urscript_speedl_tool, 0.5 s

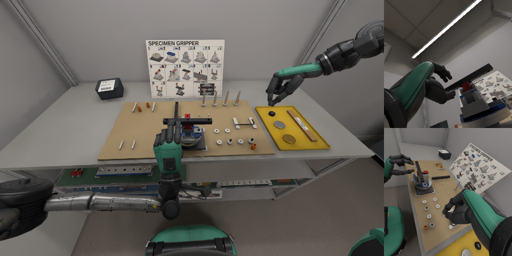R 266 255 344, -23 94 -24, -74 -1 67, 0, tips 10 46 123, 21 48 123, 6 44 69, -10 41 61, -21 40 55. L -49 314 279, -2 2 100, 3 100 -2, 29, tips 15 -24 124, 24 -69 125, 6 -69 125, -10 -40 66, -21 -39 59. Base. Head -3 40. Camera 458, 1 74 67, 100 -1 0

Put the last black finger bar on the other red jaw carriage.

speedl(in_tool([0.000, 0.000, 0.000, 0.00, 0.00, 0.00]), a=5) # right
rq_move(254) # right
set_thumb([0.000, 0.000, 0.000]) # right
set_index([0.000, 0.000, 0.000]) # right
set_middle([0.000, 0.000, 0.000]) # right
set_ring([0.000, 0.000, 0.000]) # right
set_little([0.000, 0.000, 0.000]) # right
speedl(in_tool([-0.015, -0.106, 0.016, -0.12, 0.00, 0.02]), a=5) # left
rq_move(177) # left
set_thumb([0.000, 0.000, 0.000]) # left
set_index([0.000, 0.000, 0.000]) # left
set_middle([0.000, 0.000, 0.000]) # left
set_ring([0.000, 0.000, 0.000]) # left
set_little([0.000, 0.000, 0.000]) # left
set_base([0.000, 0.000, 0.000])
set_head([0.00, 0.00])
